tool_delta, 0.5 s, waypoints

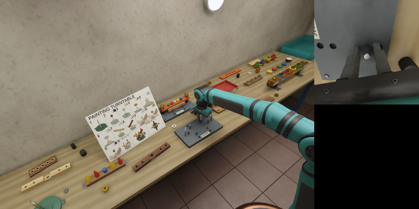R 205 799 767, 0 100 0, -72 0 70, 26. Base. Camera 840, -7 64 77, 99 11 0

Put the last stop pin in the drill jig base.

R486497439499500500500 B500500500
